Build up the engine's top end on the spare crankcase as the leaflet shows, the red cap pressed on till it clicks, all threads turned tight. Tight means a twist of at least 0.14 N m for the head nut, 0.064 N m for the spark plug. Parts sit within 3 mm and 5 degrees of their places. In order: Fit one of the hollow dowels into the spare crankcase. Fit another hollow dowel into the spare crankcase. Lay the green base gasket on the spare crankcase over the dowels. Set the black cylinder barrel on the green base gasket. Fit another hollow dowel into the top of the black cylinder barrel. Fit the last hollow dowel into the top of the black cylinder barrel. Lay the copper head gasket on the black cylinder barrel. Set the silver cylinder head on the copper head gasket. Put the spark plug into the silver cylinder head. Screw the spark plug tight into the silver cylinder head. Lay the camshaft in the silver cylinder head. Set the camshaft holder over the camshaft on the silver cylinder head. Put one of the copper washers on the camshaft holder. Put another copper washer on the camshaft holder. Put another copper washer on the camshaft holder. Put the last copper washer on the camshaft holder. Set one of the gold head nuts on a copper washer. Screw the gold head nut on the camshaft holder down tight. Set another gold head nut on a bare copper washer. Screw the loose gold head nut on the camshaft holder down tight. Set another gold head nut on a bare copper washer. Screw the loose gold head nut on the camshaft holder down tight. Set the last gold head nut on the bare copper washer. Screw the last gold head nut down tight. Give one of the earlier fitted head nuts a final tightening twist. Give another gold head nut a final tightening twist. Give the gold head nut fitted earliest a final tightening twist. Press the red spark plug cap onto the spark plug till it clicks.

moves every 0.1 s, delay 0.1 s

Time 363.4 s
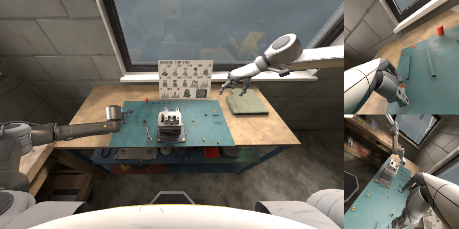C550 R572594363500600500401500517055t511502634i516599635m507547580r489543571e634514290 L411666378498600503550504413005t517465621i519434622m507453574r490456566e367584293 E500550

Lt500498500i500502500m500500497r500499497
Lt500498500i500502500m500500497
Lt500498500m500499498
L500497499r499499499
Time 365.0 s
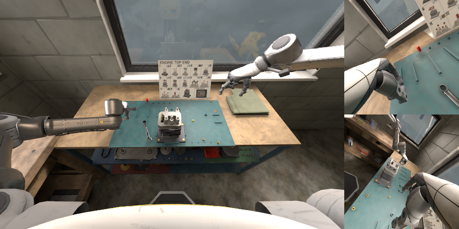C550 R572594363500600500401500517055t511502634i516599635m507547580r489543571e634514290 L426649374499600503528503404000t518458622i519441624m507453580r489457572e365576295 E500550

L500497499t500501500i499500500
L500494499t499507500i499493500
L500492499t498513500i498486500
L499492499t498514500i498485500
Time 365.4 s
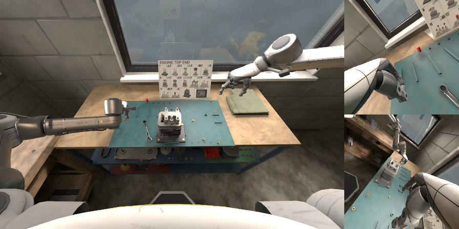C550 R572594363500600500401500517055t511502634i516599635m507547580r489543571e634514290 L426648374499600503528503404000t518460622i519439624m507453580r489457572e364575295 E500550

L499493499
hold
hold
hold
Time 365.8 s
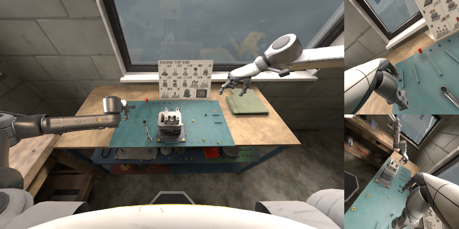C550 R572594363500600500401500517055t511502634i516599635m507547580r489543571e634514290 L426646374499600503528503404017t516472622i517426624m507453580r489457572e364574295 E500550

hold
L494504500500493500500t500498499i500502499
L486510501500486500500t500497499i500504499m500500498r500500498
L476518503500476500500t500498499i500502499m499500500r501500500
L471522505501470500500t500498500i500502499m500500498r500500498e512519506
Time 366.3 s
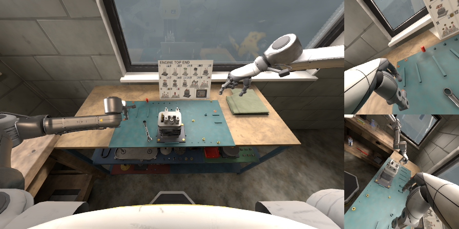C550 R572594363500600500401500517055t511502634i516599635m507547580r489543571e633514290 L421649375499600503541503409014t516470622i518428623m507453579r489457571e366578295 E500550

L474520504501473501500t500500501i500500501m500500501r500500501
L482514502500481501500i500500501
L490506500500490501500
L497501499
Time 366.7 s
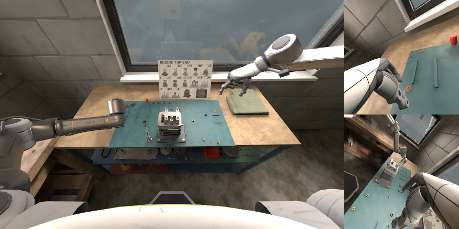C550 R572594363500600500401500517055t511502634i516599635m507547580r489543571e634514290 L412657377498600502569503428013t516470622i518428624m507453580r489457571e369583296 E500550

hold
hold
L500504501
L501509502
